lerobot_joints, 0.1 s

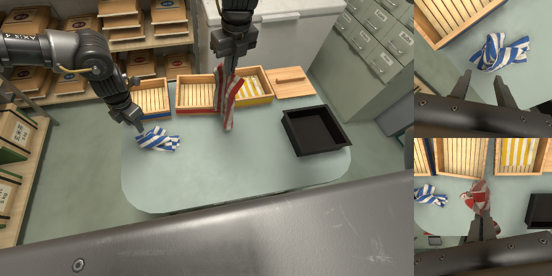R joints 114 18 -115 96 -71 21 153, 547 -161 288, 0 0 -100, 22 -98 0, 3. L joints 97 19 -120 97 -62 3 122, 521 170 122, 0 0 -100, -71 -70 0, 45. Torso joints 804. Camera 115 -12 682, 48 -9 -87, -18 -98 0
{"right_j1.pos": 114.3, "right_j2.pos": 18.3, "right_j3.pos": -115.1, "right_j4.pos": 95.7, "right_j5.pos": -70.8, "right_j6.pos": 21.0, "right_j7.pos": 153.3, "right_grip.pos": 3, "left_j1.pos": 96.7, "left_j2.pos": 19.2, "left_j3.pos": -120.1, "left_j4.pos": 97.3, "left_j5.pos": -61.7, "left_j6.pos": 2.8, "left_j7.pos": 121.9, "left_grip.pos": 41, "t1.pos": 803.6}

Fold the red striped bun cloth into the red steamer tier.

{"right_j1.pos": 115.6, "right_j2.pos": 16.4, "right_j3.pos": -115.9, "right_j4.pos": 89.3, "right_j5.pos": -72.0, "right_j6.pos": 24.5, "right_j7.pos": 152.1, "right_grip.pos": 1, "left_j1.pos": 96.6, "left_j2.pos": 19.2, "left_j3.pos": -120.1, "left_j4.pos": 97.2, "left_j5.pos": -61.7, "left_j6.pos": 2.8, "left_j7.pos": 121.9, "left_grip.pos": 41, "t1.pos": 803.8}
